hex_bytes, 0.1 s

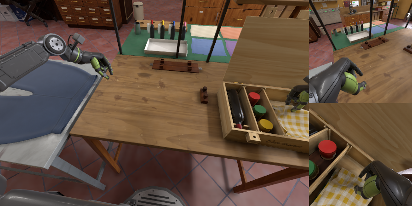R 609 473 373, -4 97 -23, 19 24 95, 13, tips 15 27 125, 16 67 125, 6 43 74, -10 40 66, -22 39 59. L -210 389 495, 46 87 -19, -27 -7 -96, 8, tips 15 -30 124, 16 -63 125, 6 -43 74, -10 -40 66, -21 -39 60. Base. Head 8 50. Camera 533, 0 77 64, 100 0 0

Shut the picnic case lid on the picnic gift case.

80A8167B278E7FE801DC5800800800800800800800800800800800800800800800800800800800800800EB8800800800800800800800800800800800800800800800800800800800800
